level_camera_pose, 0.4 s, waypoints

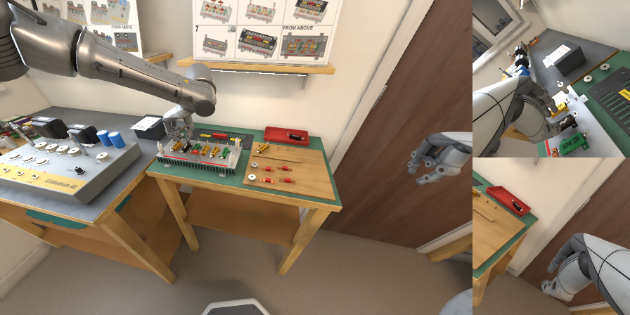R 445 283 266, -1 100 0, 23 0 97, 8, tips 16 33 134, 16 68 136, 7 47 80, -11 43 71. L -200 330 497, 0 100 0, 97 0 -23, 19, tips 16 -33 134, 25 -68 135, 7 -68 135, -11 -43 71. Base. Head -5 41. Camera 421, 0 65 76, 100 0 0
R611571316499600500523500597008t500500500i500500500m500500500r500500500 L450582374500600500597500477019t500500500i500500500m500500500r500500500 B500500500 E500500

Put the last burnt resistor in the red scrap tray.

R611571316500600500523500597008 L450589375500600500597500477018i500501500m500501500
